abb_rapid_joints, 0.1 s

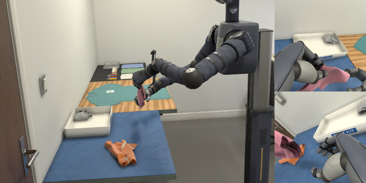R joints 20 42 -39 76 137 -34 -20, 554 -172 142, -2 95 -31, 100 3 0, 37, tips 15 21 124, 21 72 125, 4 73 125, -12 73 121, -27 75 109. L joints 64 34 -75 105 39 -46 96, 572 -32 293, 2 -71 -70, -100 -3 1, 0, tips 15 -35 125, 20 -51 126, 4 -49 127, -12 -47 121, -27 -49 109. Torso joints 822. Base. Camera 556 1844 748, 2 -97 -26, -100 0 -6
T_ROB_R: MoveAbsJ [20.0,42.4,-38.6,76.3,136.7,-34.3,-19.9], vmax, fine, tool0;
T_ROB_R: g_MoveTo 36.5;
T_ROB_R: Set_thumb [15.0,20.9,124.4];
T_ROB_R: Set_index [21.0,72.3,125.2];
T_ROB_R: Set_middle [4.0,72.5,125.3];
T_ROB_R: Set_ring [-12.4,72.7,121.2];
T_ROB_R: Set_little [-27.3,75.2,109.2];
T_ROB_L: MoveAbsJ [64.0,33.8,-75.5,105.0,39.4,-46.4,96.4], vmax, fine, tool0;
T_ROB_L: g_MoveTo 0.0;
T_ROB_L: Set_thumb [15.4,-35.5,125.5];
T_ROB_L: Set_index [20.5,-51.3,125.9];
T_ROB_L: Set_middle [4.1,-49.5,126.6];
T_ROB_L: Set_ring [-12.2,-46.7,121.5];
T_ROB_L: Set_little [-27.1,-48.8,109.1];
Set_torso [821.9];
Set_base [0.0,0.0,0.0];

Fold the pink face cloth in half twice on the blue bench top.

T_ROB_R: MoveAbsJ [21.2,42.2,-39.5,76.5,136.0,-33.6,-18.6], vmax, fine, tool0;
T_ROB_R: g_MoveTo 36.4;
T_ROB_R: Set_thumb [14.5,20.8,124.1];
T_ROB_R: Set_index [21.1,72.9,124.7];
T_ROB_R: Set_middle [4.2,72.9,125.3];
T_ROB_R: Set_little [-27.2,75.2,109.2];
T_ROB_L: MoveAbsJ [64.0,33.8,-75.5,105.0,39.5,-46.3,96.4], vmax, fine, tool0;
T_ROB_L: Set_thumb [17.5,-58.0,117.8];
T_ROB_L: Set_index [19.4,-38.3,121.0];
T_ROB_L: Set_middle [4.7,-42.5,122.9];
T_ROB_L: Set_ring [-12.2,-47.2,121.4];
T_ROB_L: Set_little [-27.5,-49.6,109.1];
